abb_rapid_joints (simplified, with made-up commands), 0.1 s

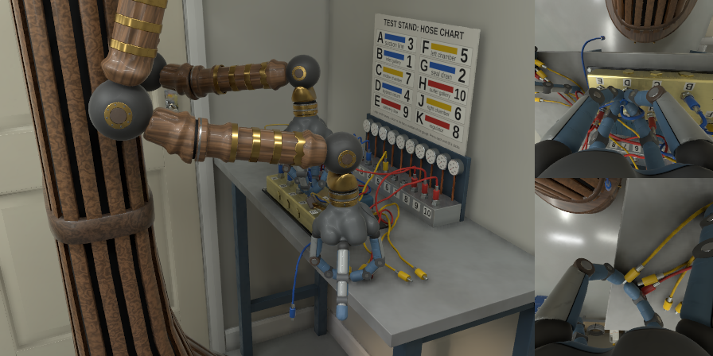R joints 8 -25 7 105 2 -76 20, 332 -342 841, 6 -4 -100, 82 -57 7, 7, tips 0 -13 162, 146 0 158, 0 14 163, -146 0 158. L joints -34 -7 -6 104 6 -92 -5, 385 -64 937, -1 -15 -99, -70 71 -10, 8, tips 0 14 177, 12 1 178, 0 -14 178, -15 0 178. Torso joints 678. Camera -202 -1204 1485, 35 86 -38, 92 -39 -3
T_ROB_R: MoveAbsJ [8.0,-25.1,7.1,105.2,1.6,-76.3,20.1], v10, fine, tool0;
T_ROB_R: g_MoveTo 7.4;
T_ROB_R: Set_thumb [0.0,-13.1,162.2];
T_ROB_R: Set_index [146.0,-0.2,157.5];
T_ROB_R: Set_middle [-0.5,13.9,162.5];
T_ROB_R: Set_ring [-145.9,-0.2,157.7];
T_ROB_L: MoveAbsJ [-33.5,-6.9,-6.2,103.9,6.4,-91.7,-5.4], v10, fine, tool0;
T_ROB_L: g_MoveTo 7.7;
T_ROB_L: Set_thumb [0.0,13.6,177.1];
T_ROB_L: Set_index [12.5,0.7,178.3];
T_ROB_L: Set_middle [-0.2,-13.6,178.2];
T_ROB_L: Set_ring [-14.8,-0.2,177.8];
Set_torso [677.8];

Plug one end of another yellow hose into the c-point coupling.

T_ROB_R: MoveAbsJ [8.0,-25.0,7.1,105.2,1.5,-76.6,20.1], v10, fine, tool0;
T_ROB_R: g_MoveTo 0.0;
T_ROB_R: Set_thumb [0.0,-9.0,162.7];
T_ROB_R: Set_index [146.1,-0.2,158.0];
T_ROB_R: Set_middle [0.5,9.8,162.6];
T_ROB_L: MoveAbsJ [-33.5,-7.0,-6.2,102.9,6.3,-90.6,-5.5], v50, fine, tool0;
T_ROB_L: g_MoveTo 0.0;
T_ROB_L: Set_thumb [0.0,-11.6,158.9];
T_ROB_L: Set_index [-28.5,0.5,144.4];
T_ROB_L: Set_middle [-0.2,27.3,145.3];
T_ROB_L: Set_ring [25.1,-0.3,145.8];
